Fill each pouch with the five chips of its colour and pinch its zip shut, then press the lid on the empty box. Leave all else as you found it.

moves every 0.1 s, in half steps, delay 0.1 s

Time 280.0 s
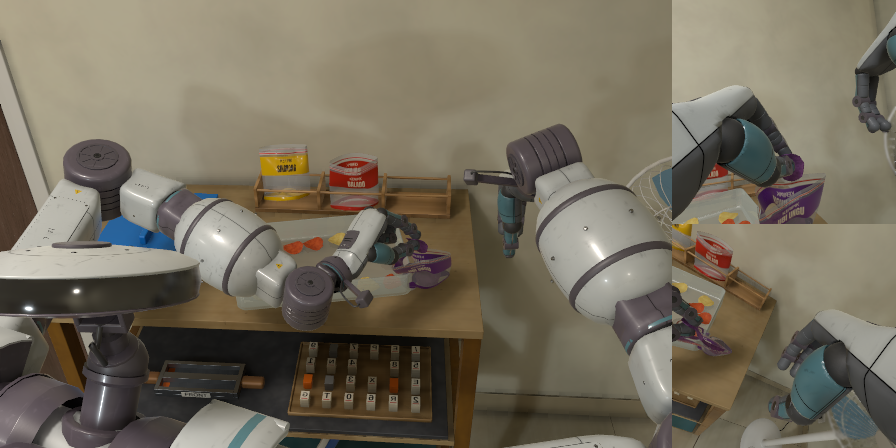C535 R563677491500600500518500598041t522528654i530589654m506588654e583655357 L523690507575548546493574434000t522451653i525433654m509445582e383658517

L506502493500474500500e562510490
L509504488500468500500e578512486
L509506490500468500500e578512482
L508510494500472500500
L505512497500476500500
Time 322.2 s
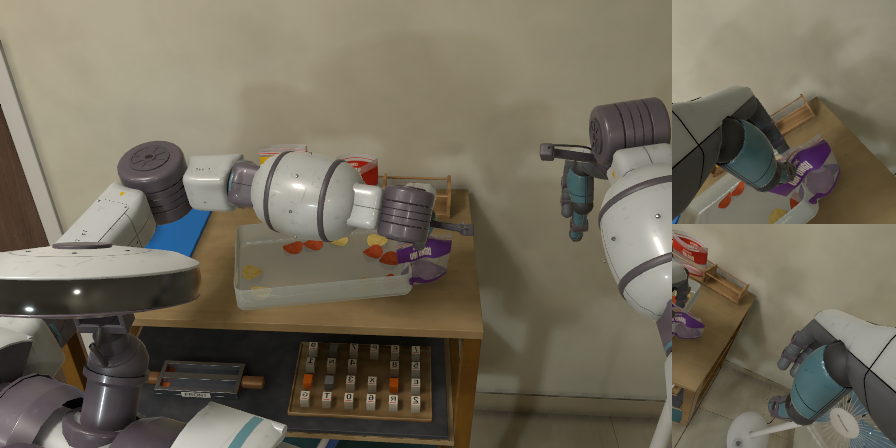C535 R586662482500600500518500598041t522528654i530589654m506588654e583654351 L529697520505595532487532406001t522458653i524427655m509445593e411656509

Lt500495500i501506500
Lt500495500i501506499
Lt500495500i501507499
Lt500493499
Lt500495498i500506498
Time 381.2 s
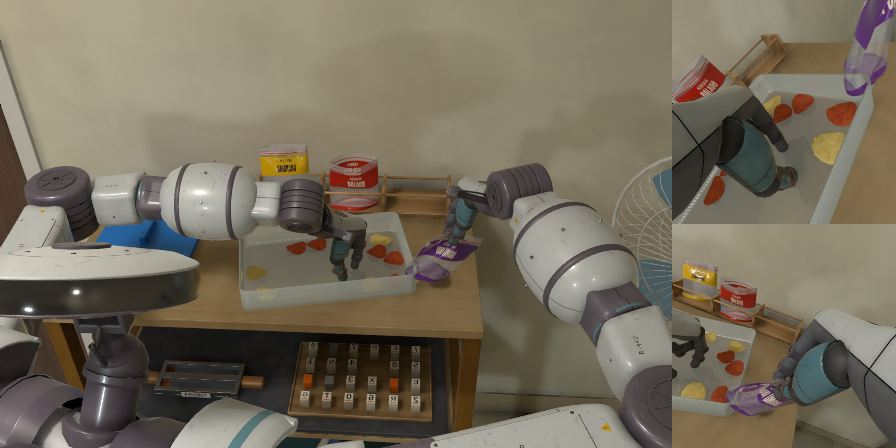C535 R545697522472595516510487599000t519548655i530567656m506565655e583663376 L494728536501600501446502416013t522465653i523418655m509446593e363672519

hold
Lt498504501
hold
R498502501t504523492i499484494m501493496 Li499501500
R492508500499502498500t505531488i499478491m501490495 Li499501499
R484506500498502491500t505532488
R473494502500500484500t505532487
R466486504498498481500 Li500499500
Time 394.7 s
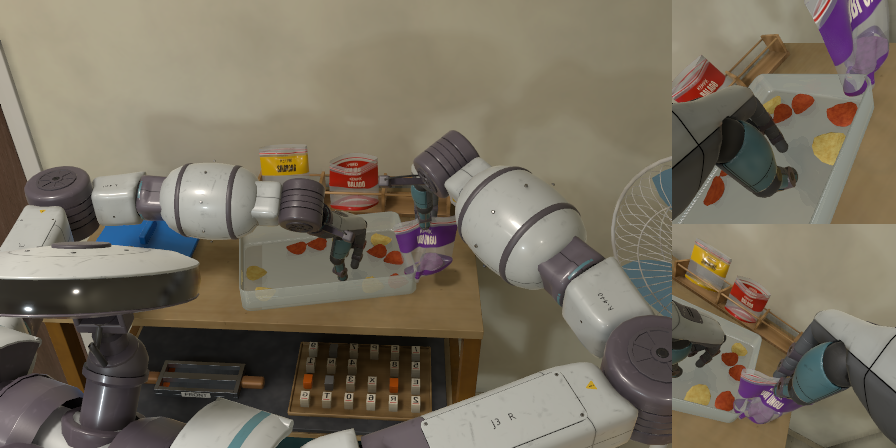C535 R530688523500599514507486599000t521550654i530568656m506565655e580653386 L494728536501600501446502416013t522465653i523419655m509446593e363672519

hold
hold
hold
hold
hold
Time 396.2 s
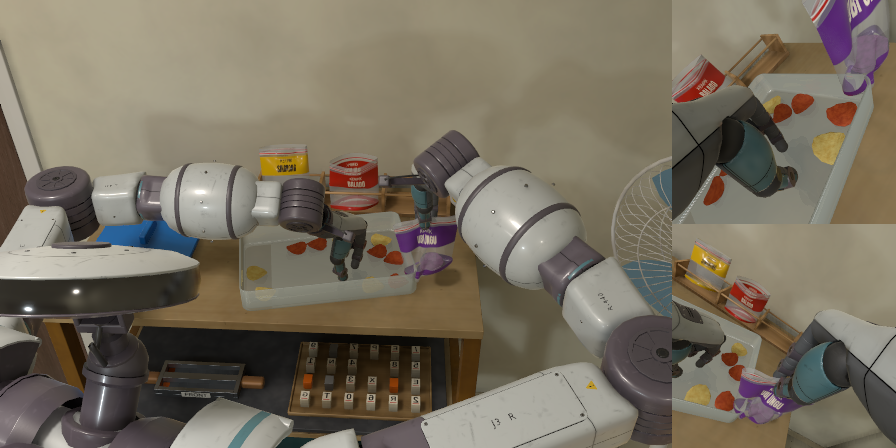C535 R530688523500599514507486599000t521550654i530568656m506564655e580653386 L494728536501600501446501416013t521465653i523418655m509446593e363672519

hold
hold
hold
hold
hold
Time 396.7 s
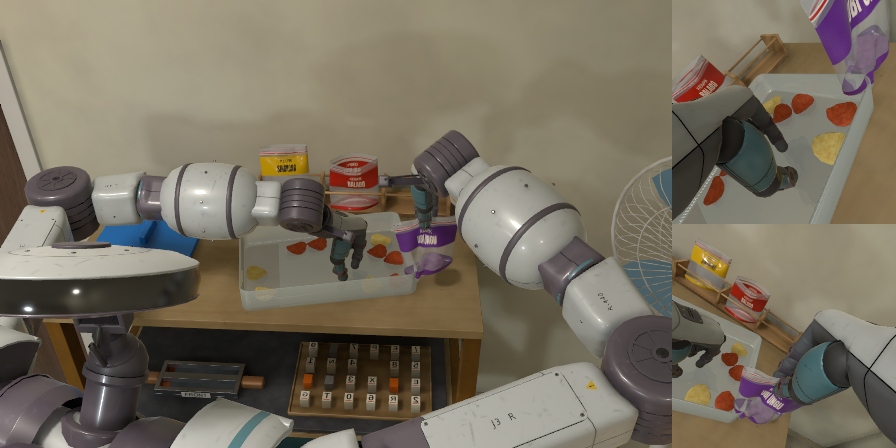C535 R530688523500599514507486599000t521550654i530568656m506564655e580653386 L494728536501600501446501416013t521465653i523418655m509446593e363672519

hold
hold
hold
Lt499503501
hold
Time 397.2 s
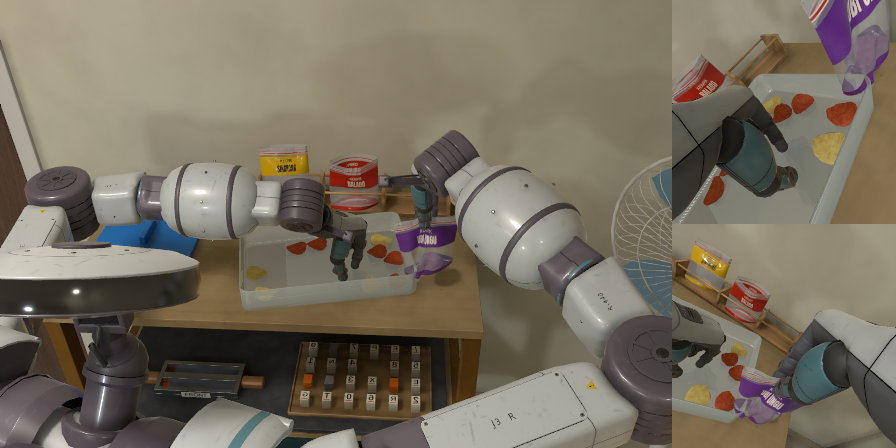C535 R530688523500599514507486599000t521550654i530568656m506564655e580653386 L494728536501600501446501416013t521465653i523418655m509446593e363672519

hold
hold
Li499500500
hold
Lt499504500
hold
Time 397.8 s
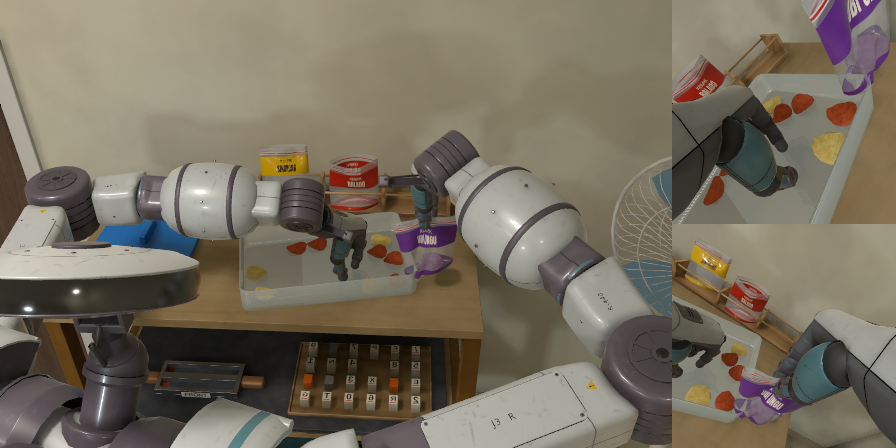C535 R530688523500599514507486599000t521550654i530568656m506564655e580653386 L494728536501600501446501416012t521465653i523418655m509446593e363672519

hold
hold
Li500499500
hold
hold
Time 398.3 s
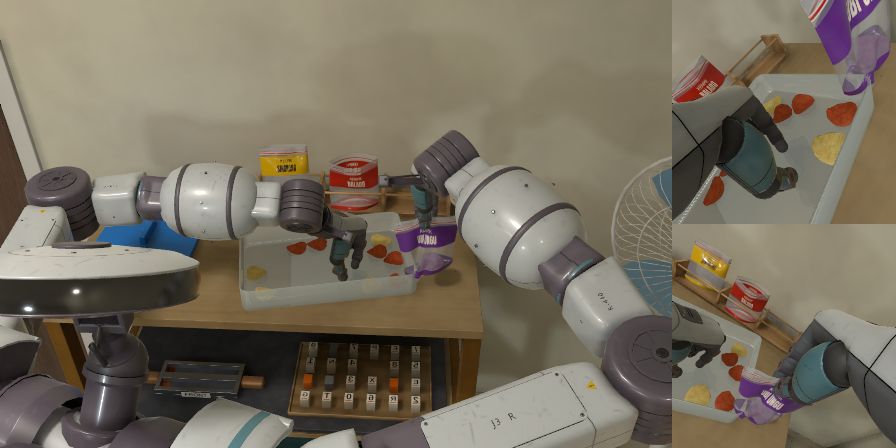C535 R530688523500599514507486599000t521550654i530568656m506564655e580653386 L494728536501600501446502416013t521466653i523419655m509446593e363672519

hold
Lt498502501
hold
hold
hold
hold
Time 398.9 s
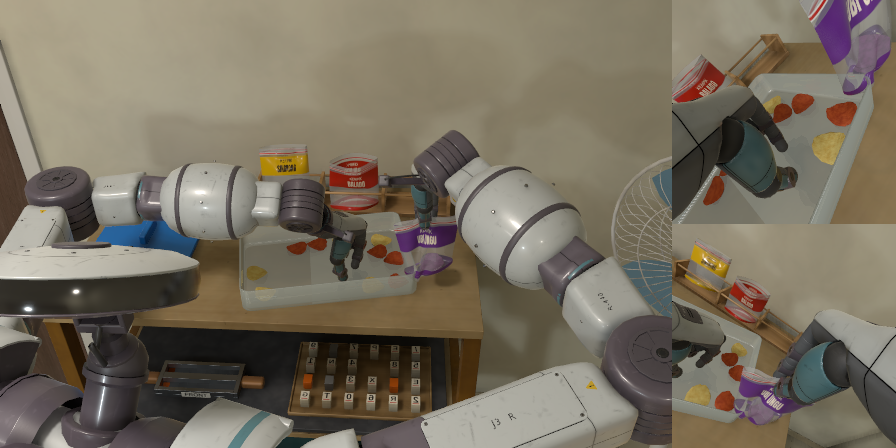C535 R530688523501599514507486599000t521550654i530568657m506564655e580653386 L494729536501600501446501416013t521465653i523418655m509446593e363672519

hold
hold
Lt498502501
Li499500501
hold
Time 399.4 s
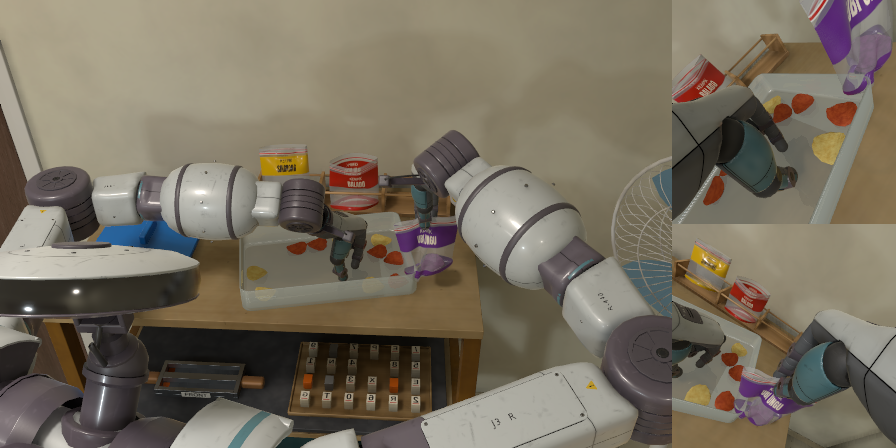C535 R530688523501599514507486599000t521550654i530568657m506564655e580653386 L494729536501600501446501416013t521465653i523418655m509446593e363672519

hold
hold
hold
hold
hold
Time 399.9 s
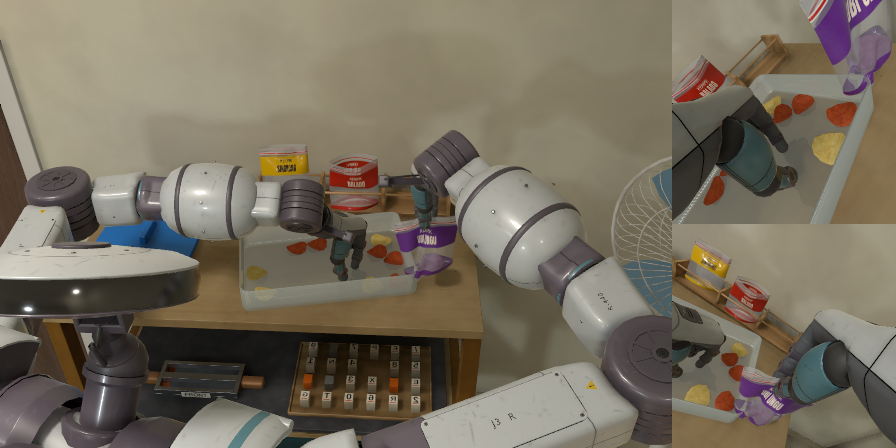C535 R530687523501599514507486599000t521550654i530568657m506564655e580653386 L494728536502600501446502416012t521465653i523419655m509446593e363672519

Lt499503501
Li500500499
hold
Li500500499
Li500499500
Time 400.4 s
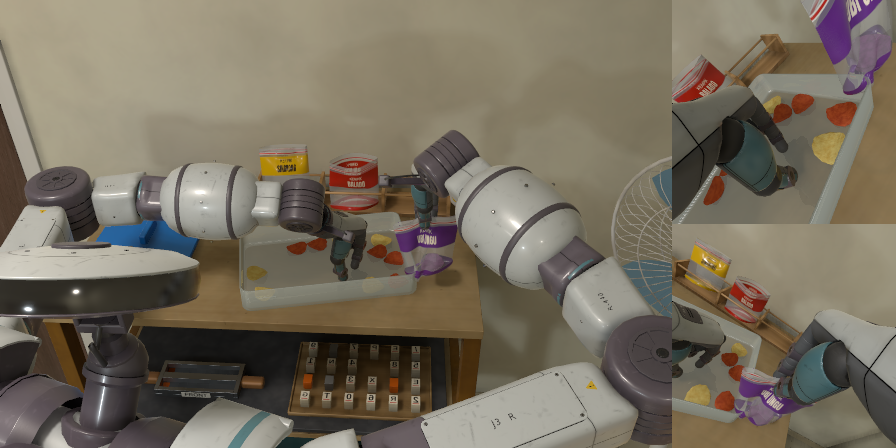C535 R530687523501599514507486599000t521550654i530568657m506564655e580653386 L494728536501600501446501416012t521464653i523419655m509446593e363672519

hold
hold
Lt499504500
hold
hold
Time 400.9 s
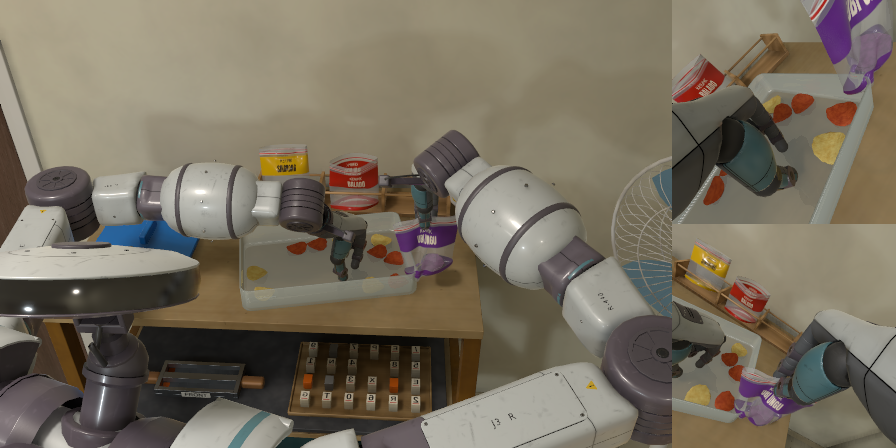C535 R530687523501599514507486599000t521550654i530568656m506564655e580653386 L494729536501600501446501416012t521465653i523419655m509446593e363672519

Lt499504501
hold
Lt498504501
hold
hold
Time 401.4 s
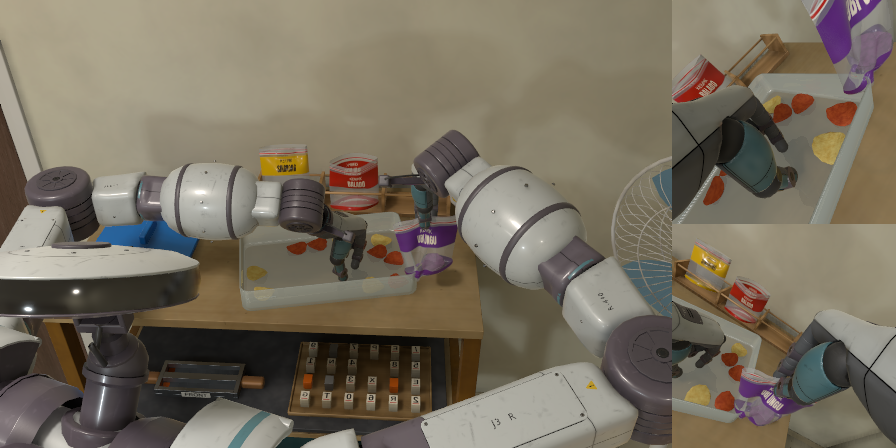C535 R530687523501599514507486599000t521550654i530568657m506564655e580653386 L494729536501600501446501416012t521465653i523419655m509446593e363672519

hold
hold
Li499499501
hold
hold
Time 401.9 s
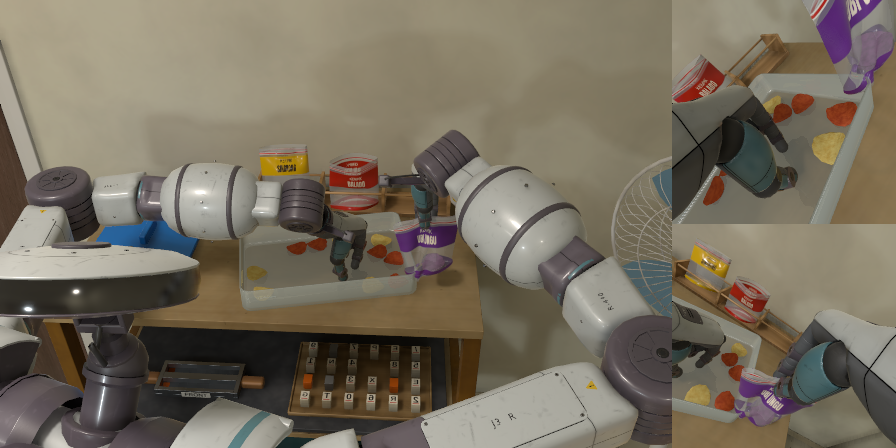C535 R530687523501599514507486599000t521550654i530568657m506564655e580653386 L494729536501600501446502416012t521465653i523419655m509446593e363672519

hold
hold
hold
hold
Li499498500
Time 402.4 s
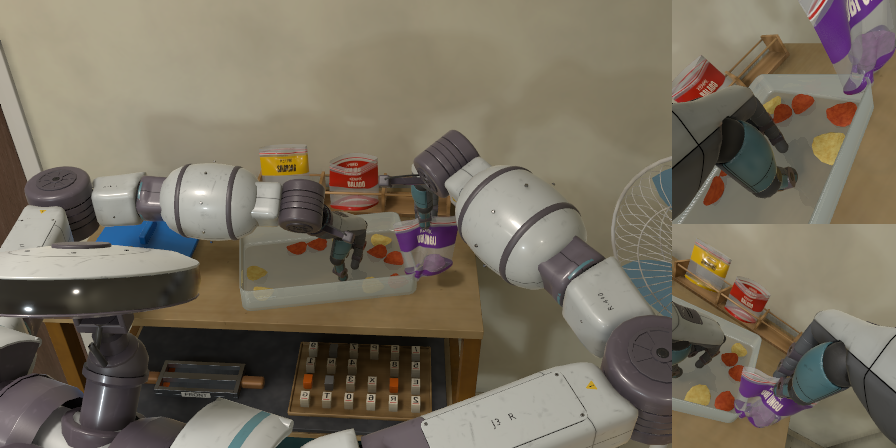C535 R530687523501599514507486599000t521550654i530568657m506564655e580653386 L494728536502600501446502416012t521465653i523420655m509446593e363672519

Li499497500
hold
hold
hold
hold
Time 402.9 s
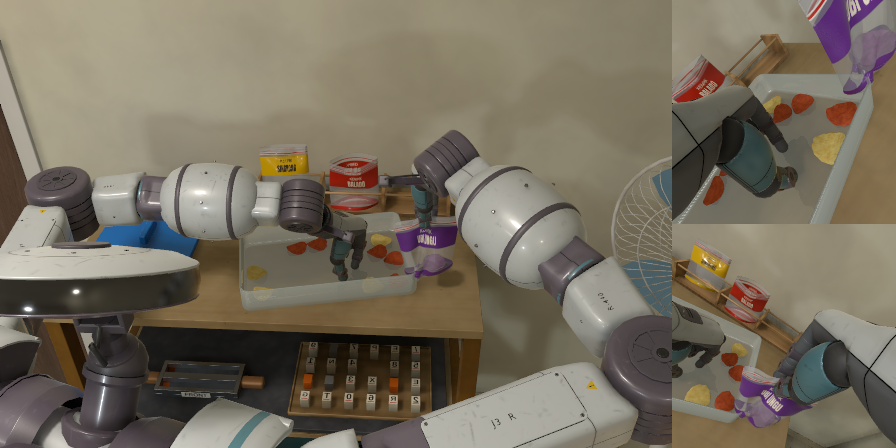C535 R530687523501599514507486599000t522550654i530568657m506564655e580653386 L494729536501600501446502416012t521465653i523419655m509446593e363672519

hold
hold
R497494487502500499500 L498524500
R492494473506500499500 L498528500
R491494469508500502500
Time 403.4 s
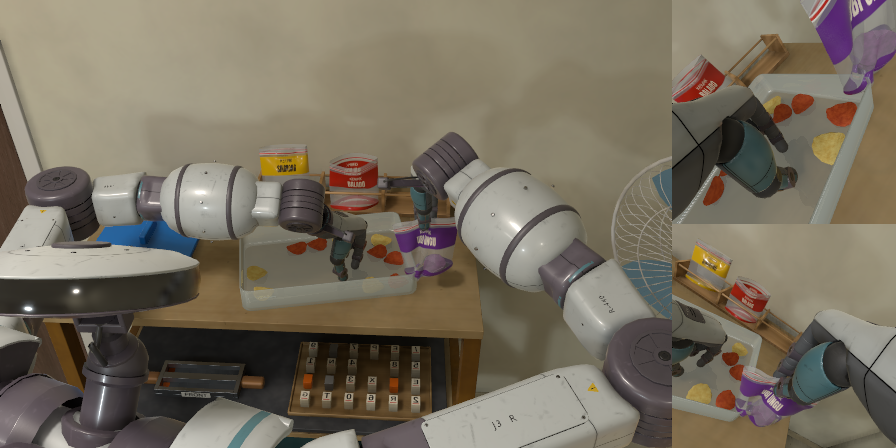C535 R529687520501599517507483598000t521550654i530568657m506564655e580654383 L494729536502600501446502416012t521465653i523419655m509446593e363672519

R491496469508500502500 Li499497500
R491490469508498502500e508504461
R491490469508500502500e505500462 Lt499504502
R495494468508500502500e505506462
R500498467508500502500e507512456 Li500500501
